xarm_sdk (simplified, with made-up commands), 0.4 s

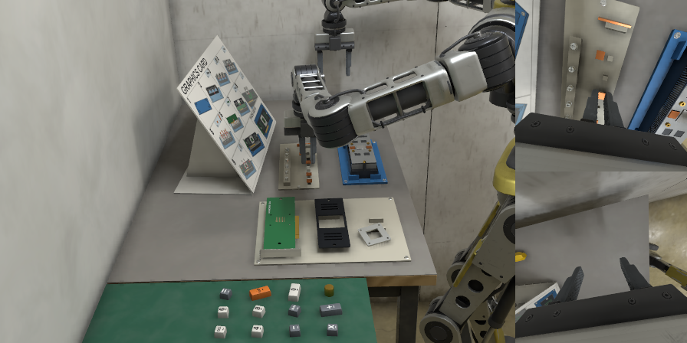R 560 -214 121, 0 0 -100, -88 -48 0, 67. L 466 148 25, 0 0 -100, -89 -46 0, 12. Base. Camera -186 1391 722, 48 -75 -46, -86 -51 -7
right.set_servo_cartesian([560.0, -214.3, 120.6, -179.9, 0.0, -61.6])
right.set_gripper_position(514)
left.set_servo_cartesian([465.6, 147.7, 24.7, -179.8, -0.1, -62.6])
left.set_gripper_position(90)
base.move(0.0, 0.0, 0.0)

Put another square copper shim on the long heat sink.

right.set_servo_cartesian([560.0, -214.3, 120.6, -179.8, 0.1, -61.6])
left.set_servo_cartesian([465.6, 147.8, 33.6, -179.8, -0.1, -62.6])
left.set_gripper_position(0)
base.move(-0.1, 0.0, 0.0)
